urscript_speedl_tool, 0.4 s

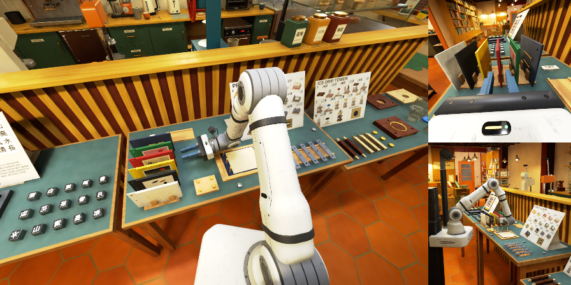R -132 586 442, -95 14 -28, -29 -1 96, 26. Base. Head 9 49. Camera 667, 0 75 66, 100 0 0

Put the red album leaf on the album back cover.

speedl(in_tool([0.000, 0.003, 0.017, 0.00, 0.00, 0.00]), a=5)
rq_move(196)
set_base([0.000, 0.000, 0.000])
set_head([0.00, 0.00])
